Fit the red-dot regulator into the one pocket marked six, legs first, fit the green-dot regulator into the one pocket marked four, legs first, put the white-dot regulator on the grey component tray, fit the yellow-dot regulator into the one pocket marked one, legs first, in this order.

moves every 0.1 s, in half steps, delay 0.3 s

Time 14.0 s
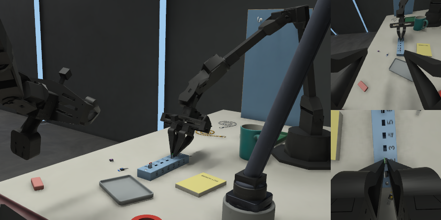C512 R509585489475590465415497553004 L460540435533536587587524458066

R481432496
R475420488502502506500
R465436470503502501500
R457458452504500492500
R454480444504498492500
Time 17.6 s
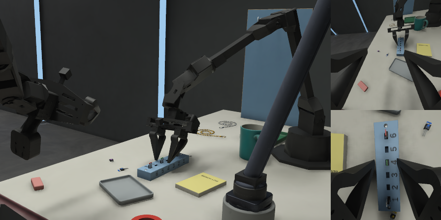C512 R502585479484593467415504553044 L460540435533536587587524458066

R542480561497504517500
R530490547
R519496531498502511500
hold
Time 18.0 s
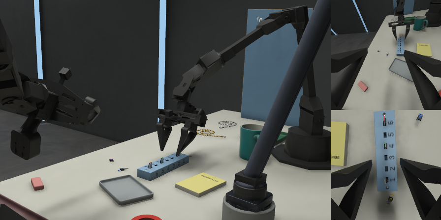C512 R507581487479592467415499552050 L460540435533536587587524458066

R498488508
hold
hold
R495496503498502504460
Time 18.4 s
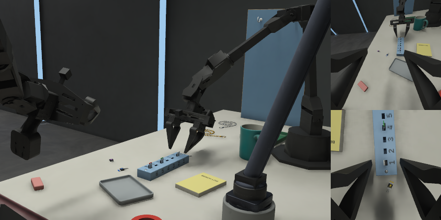C512 R512583493476591466415497553050 L460540435533536587587524458066

R495508503498502501460
R495512503498502501460
R498512504500500500464
hold
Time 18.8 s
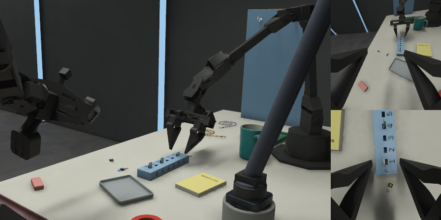C512 R512583493476591466415497553045 L460540435533536587587524458066

hold
hold
hold
R488472503499502506500
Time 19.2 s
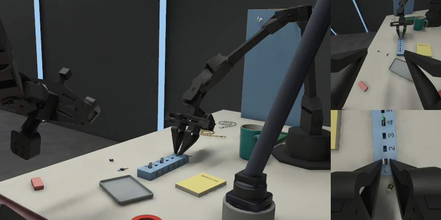C512 R512585493476591466415498553009 L460540435533536587587524458066

R481450501501502509500
R473424489506496515500
R460404467514490524500
R439412421526480531500
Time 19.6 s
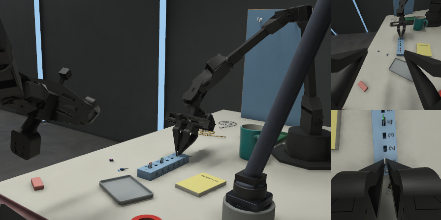C512 R512585493476591466415498553004 L460540435533536587587524458066

R416432378535474537500
R397452345539470543500
R388472332539468543500
R384490334539470543500
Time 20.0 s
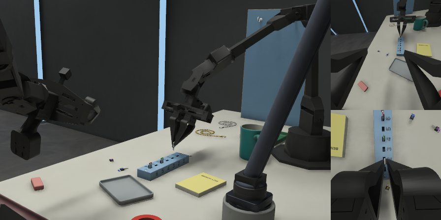C512 R507576488471592472414487549003 L460540435533536587587524458066

R387502342534472540500
R400514365528476534500
R417518389521482527500
R438518424
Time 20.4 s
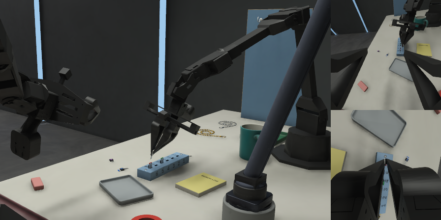C512 R492574464456589486413462531003 L460540435533536587587524458066

R456514450505494514500
R471504472
hold
hold
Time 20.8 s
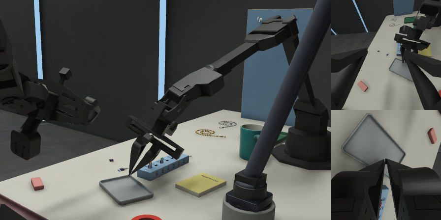C512 R481581448448585492415449517003 L460540435533536587587524458066

hold
R490466507
R491458523
R492460537
R490464546496502508500
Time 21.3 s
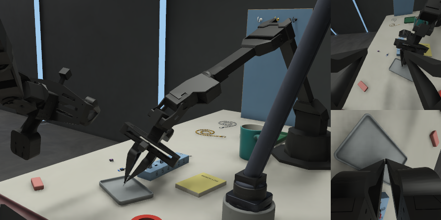C512 R479583446447584493416448516003 L460540435533536587587524458066

R489482537495504506500
R491498523496502505500
R494496509
R495494506
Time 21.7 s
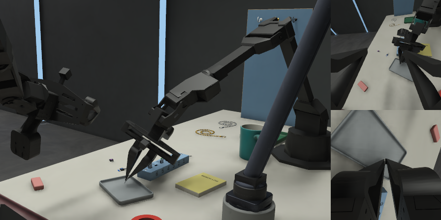C512 R480584451447585493416449516003 L460540435533536587587524458066

R496494508498502501500
hold
hold
R495490506498502501538
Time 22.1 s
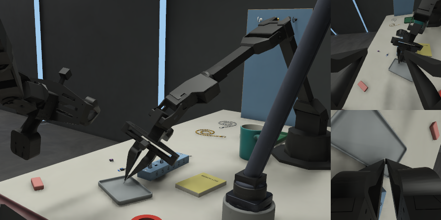C512 R479585452446584492416448517003 L460540435533536587587524458066

R492484503499500503500
R490478500498500504500
R489468498497500507500
R496448508
R509426528493504505500
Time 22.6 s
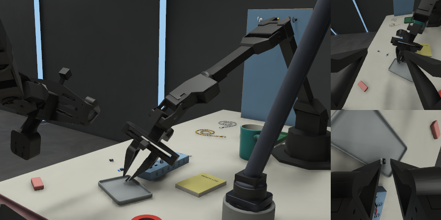C512 R479585453446584492416448517021 L460540435533536587587524458066

R535412561483516500500
R558410596471532496500
R577428624463544492500
R593450635458550488500
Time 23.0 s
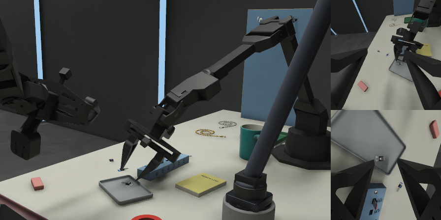C512 R481583454447584492416449518041 L460540435533536587587524458066

R600468635454552486500
R600480632454552486500
R599492631454552486500
R595502624455552484500
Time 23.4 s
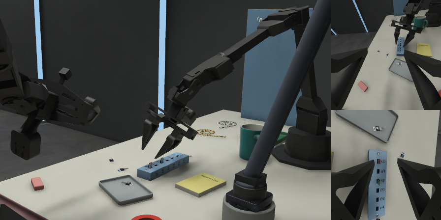C512 R494576473452587488419461544041 L460540435533536587587524458066

R583510608459548487500
R567516587466540489500
R546524560476526493500
R527528540487516495500
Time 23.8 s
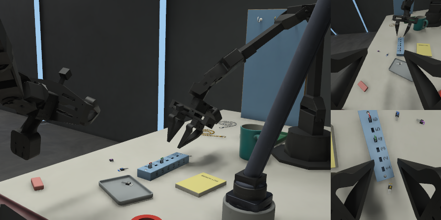C512 R510577493457588480431483571041 L460540435533536587587524458066

R512520521
R504514509
R501504504498502501500
hold
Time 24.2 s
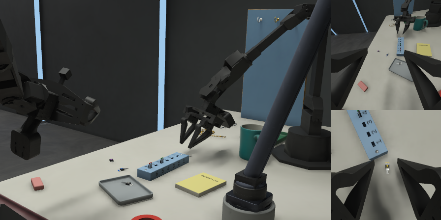C512 R518582503459588475441495581041 L460540435533536587587524458066

hold
R496504505498500501500
R497510507
R496518508498498501500
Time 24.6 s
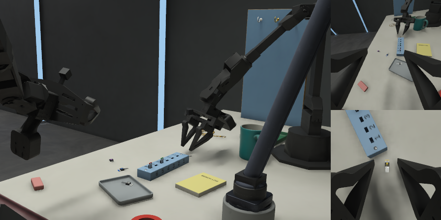C512 R518584503459588475442496581041 L460540435533536587587524458066

R496522508
R497520507
R498516504500500500500
R498508504
